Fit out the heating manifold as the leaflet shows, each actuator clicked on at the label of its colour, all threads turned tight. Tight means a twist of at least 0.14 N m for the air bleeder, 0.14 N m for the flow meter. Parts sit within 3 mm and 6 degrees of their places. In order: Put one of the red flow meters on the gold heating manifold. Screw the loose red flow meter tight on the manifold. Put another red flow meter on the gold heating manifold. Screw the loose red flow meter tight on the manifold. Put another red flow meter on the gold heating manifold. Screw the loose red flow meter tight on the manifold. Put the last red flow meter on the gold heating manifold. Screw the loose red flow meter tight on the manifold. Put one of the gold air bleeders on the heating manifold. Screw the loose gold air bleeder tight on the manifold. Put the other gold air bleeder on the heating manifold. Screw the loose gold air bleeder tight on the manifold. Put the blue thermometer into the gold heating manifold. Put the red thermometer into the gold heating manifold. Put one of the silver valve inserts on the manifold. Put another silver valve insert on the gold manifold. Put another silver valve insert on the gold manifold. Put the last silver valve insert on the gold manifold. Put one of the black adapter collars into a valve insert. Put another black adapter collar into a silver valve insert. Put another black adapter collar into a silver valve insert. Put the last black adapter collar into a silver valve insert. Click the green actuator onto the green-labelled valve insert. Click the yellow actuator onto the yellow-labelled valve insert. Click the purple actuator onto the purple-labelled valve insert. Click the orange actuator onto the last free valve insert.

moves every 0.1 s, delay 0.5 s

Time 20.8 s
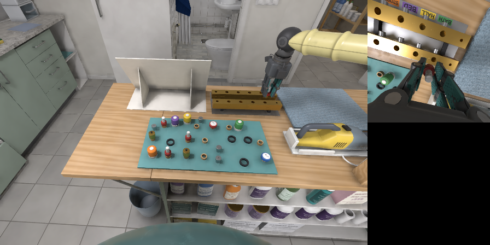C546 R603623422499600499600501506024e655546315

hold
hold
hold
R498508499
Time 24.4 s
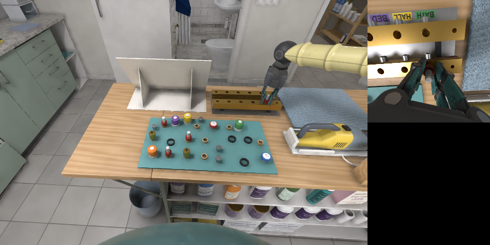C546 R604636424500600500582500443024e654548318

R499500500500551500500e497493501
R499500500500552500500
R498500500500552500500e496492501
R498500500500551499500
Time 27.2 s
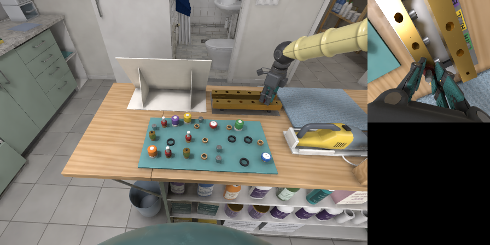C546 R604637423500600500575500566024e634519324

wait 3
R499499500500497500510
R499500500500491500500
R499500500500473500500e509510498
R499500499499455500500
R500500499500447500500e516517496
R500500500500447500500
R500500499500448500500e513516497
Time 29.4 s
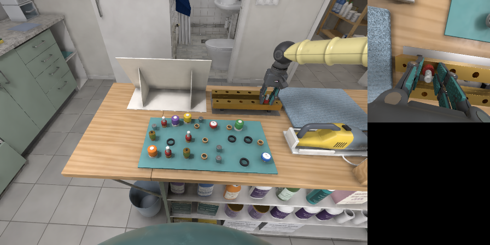C546 R604636423500600500400500500034e649536320

R499500500500450500500
R500500500500450500500
R499499500500450500500e504509499
R499499499500450500500
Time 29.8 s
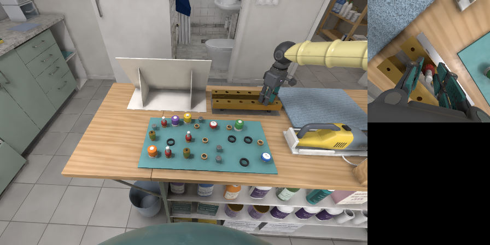C546 R604636423500600500428500430034e651541319

R500500499500450500500
R499500500500459500500e502506500
R499500500500472500466
R500499500500486500500
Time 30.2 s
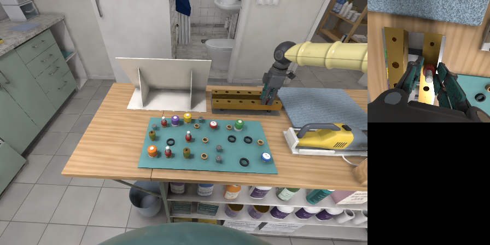C546 R604637424500600500497500400034e653545319

R500499500500498500500
R499499500500515500500
R499499500500536500500e499497500
R498499500500548500500e492482502
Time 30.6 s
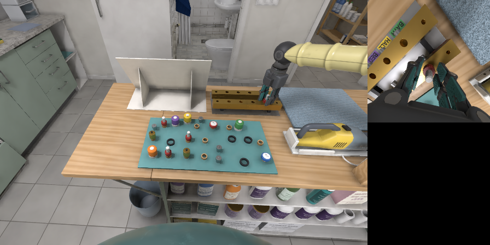C546 R604637424500600500555500416033e654547318

R498499500500553500500e478457506
R499499500500554499500e474455507
R499499500500553499500
R499499499500552499500
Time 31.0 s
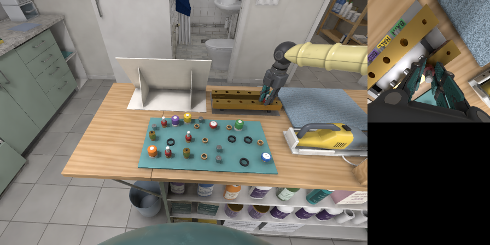C546 R604637423500600500534500406023e654546318

R499499499500552499500
R499499499500552499500e488485504
R499499500500552500500
R499499499500552500500e486485505
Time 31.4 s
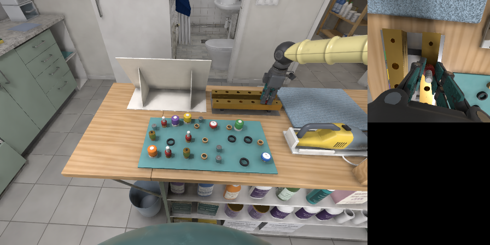C546 R605637424500600500455500411023e646531321

R499499499499553499500
R499499499499554500500e482483505
R498499499500554500500e482484505
R499499499499554500500
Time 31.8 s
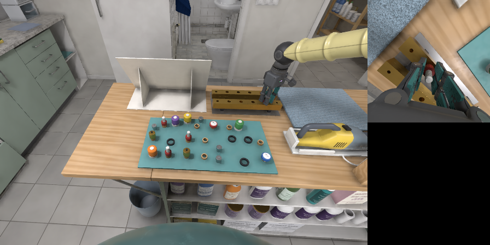C546 R604637423500600501405500470023e640524322

R499498499499554500500e477483507
R498498500500555499500
R498498500500554499500e474483507
R498498500500554500500
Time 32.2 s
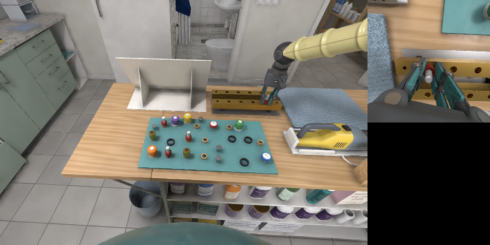C546 R604637423500600501413500549023e632517324

R499498499499554500500
R499498500499555499500e467485509
R499498500499555499500
R499498500500546500500
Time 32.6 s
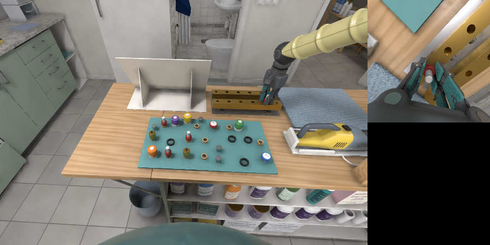C546 R604637424500600500478500598023e622509327

R499498500500524499500
hold
R499498500500500500500
hold
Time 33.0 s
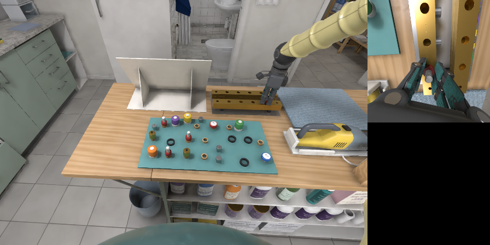C546 R604637423500600500558500581023e608503331

R499498500500499500510
R499498500500497500500
R499499499500486500500e512504497
R500500499500465500500
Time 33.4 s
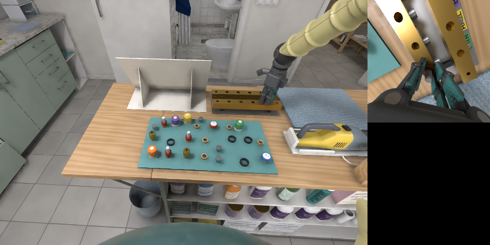C546 R604637423500600500574500567023e603501332

R501501499500449500500e532513492
R500501499499444500500
R499500500500443500500e534518492
R499499500500443500500
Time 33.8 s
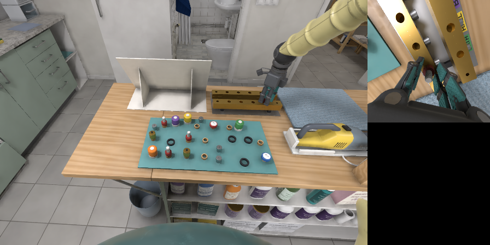C546 R604637424500600500568500574033e606502332

R500499499500443500500e530519492
R499500500500443501500
R499501500500444501500e525520494
R499500500500444500500
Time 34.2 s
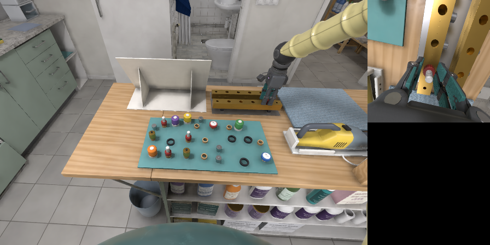C546 R604637423500600500492500600033e620508328

R499499499500445500500e520518495
R499499499500445500500
R500500500500446500500e517518495
R500501500500447500500
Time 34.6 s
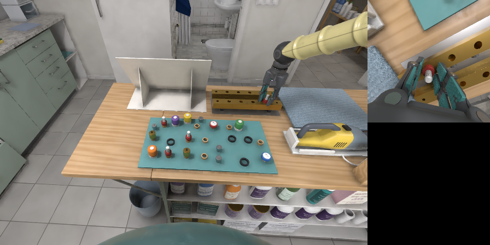C546 R604637423500600500418500558033e631516325

R500500500500448500500e514516496
R499499500500448500500
R499500499500448500500e511515497
R499500500500448500500
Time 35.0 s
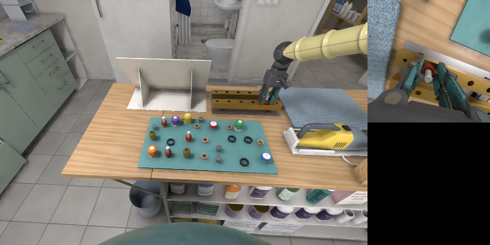C546 R604637423500600500403500477033e639524323

R499500500500448500500
R499499500500448500500e509513497
R499499499500448500500
R500500499500454500500
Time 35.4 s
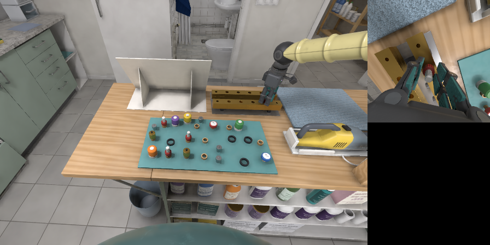C546 R604637423500600500448500414033e645530321

R499499500500467501500e505508499
R499499500500482500467
R500500500500495500500
R499500500500509500500
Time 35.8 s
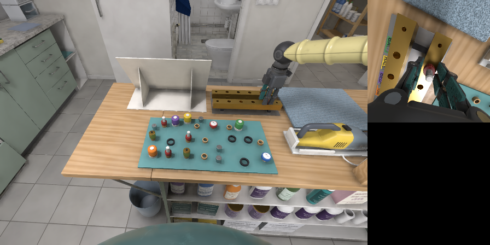C546 R604637423500600500526500403033e648535320

R499500500500530500500
R499500500500545500500
R499500500500550500500e485478504
R499500500500551500500
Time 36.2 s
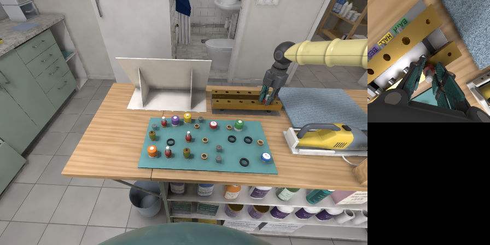C546 R604637424500600500555500417024e649538320

R499500500500552499500
R499500499500552499500e488485504
R499500499500553500500
R499500499500554500500
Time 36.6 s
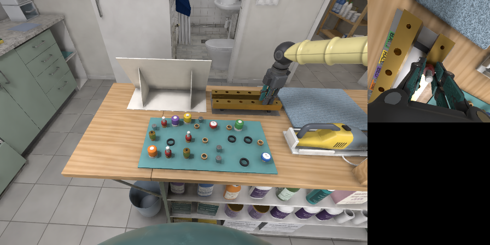C546 R604637424499600500500500400023e645531321

R499500499499554499500e483484505
R498500500499553499500
R498500499500553500500e480483506
R499500499500554500500
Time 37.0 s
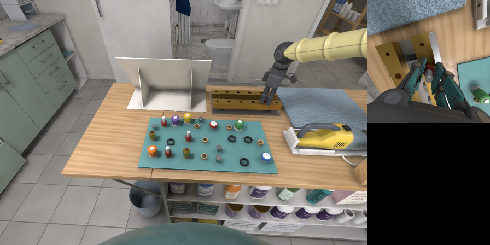C546 R604637424499600501428500431023e640524322

R499500499499554500500e477483507
R499500499499554500500
R498499499499554500500e474484508
R498499500499554499500
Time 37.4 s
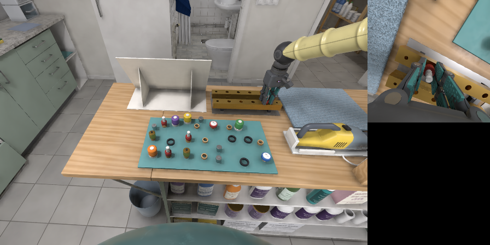C546 R604637424500600501400500507023e632516324

R498499499500554499500e470485508
R498499499500555500500
R499499499499555500500
R499499500499554499500e464488510
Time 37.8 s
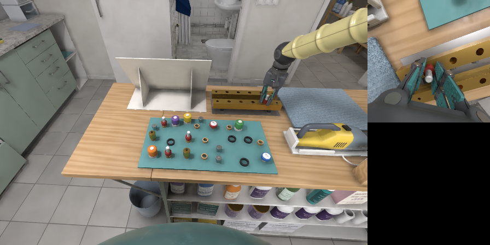C546 R604637423500600500438500578023e621509328

R498499500499553499500
R499499500499549500500
R499499500499529499500
R499499500499509499500
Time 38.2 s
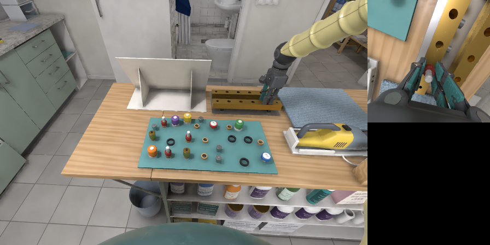C546 R604637423499600500516500599023e608502331

hold
hold
R499499500500497500510
R499499500500492500500
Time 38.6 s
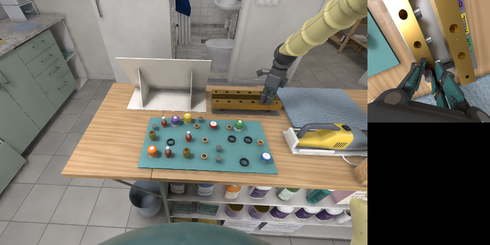C546 R605637423500600500574500568023e595499335

R499499499500473500500e521504495
R500500499500453500500
R501500499500445500500e537511491
R500500500500445500500
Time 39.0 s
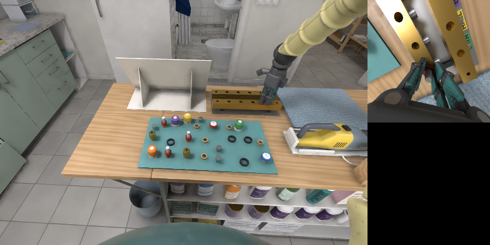C546 R604637424500600500573500568030e595499335

R499500500500445500500
R499500500500444500500e534516492
R499500499500444500500
R500500499500444501500e531519492
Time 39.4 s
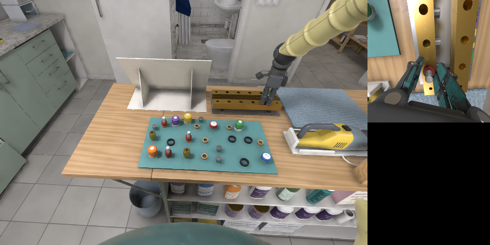C546 R604637423500600500521500598034e606502332

R499500500499444500500e529520492
R499500500500444500500
R499500500500444500500
R500500500500445500500e522519494
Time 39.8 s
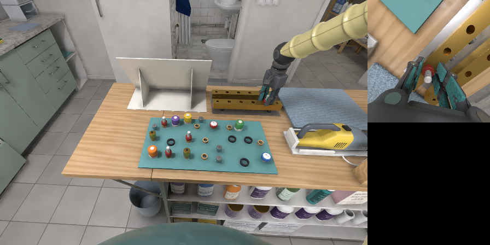C546 R604637423501600500440500580034e621508328

R500500500500446500500
R500500499500447500500e519518495
R499499499500446500500
R499500499500446500500
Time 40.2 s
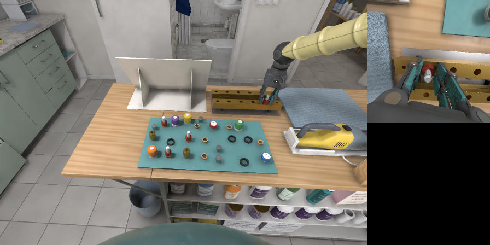C546 R604637423500600500400500506034e632516325

R499500500500448500500e513516496
R499500500500449500500
R500500500500449501500e511515497
R500499500500449500500
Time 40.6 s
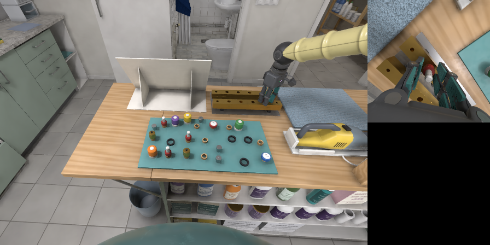C546 R604637423500600500428500431034e640524322

R499500500500456500500e508512498
R498499500500469500500
R499500500500484500466
hold
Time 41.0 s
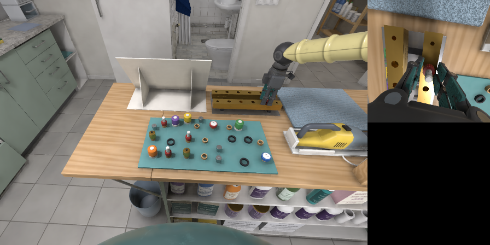C546 R604637423500600500499500400034e645531321

R499499499500511500500
R499499500500533500500e496494501
R499499500500547500500
R499499500500552500500
